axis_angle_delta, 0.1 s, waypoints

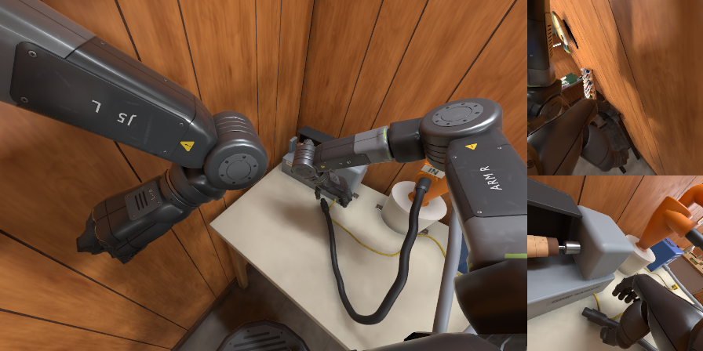R 468 -310 904, 7 -6 -100, -21 -98 4, 60, tips 15 9 124, 21 84 125, 4 84 125, -13 85 122, -28 87 109. L 260 162 1175, 15 38 -91, 41 -86 -30, 50, tips 15 -14 124, 24 -79 125, 6 -80 125, -10 -40 66, -22 -39 60. Base. Head -9 46. Camera 73 -14 1465, 68 -11 -72, -16 -99 0

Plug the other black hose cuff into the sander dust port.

right position: 0.0 0.0 -0.9; rotation: -0.87 0.22 0.45 6.7; gripper: 6.0; thumb: 0.0 0.0 0.0; index: 0.0 0.0 0.0; middle: 0.0 0.0 0.0; ring: 0.0 0.0 0.0; little: 0.0 -0.1 0.0
left position: 0.0 0.0 0.0; rotation: 0.11 -0.83 0.55 0.3; gripper: 5.0; thumb: 0.0 0.0 0.0; index: 0.0 0.0 0.0; middle: 0.1 -0.1 -0.1; ring: 0.0 0.0 -0.1; little: 0.0 0.0 0.0
base: 0.0 0.0 0.1
head: -0.9 -0.6
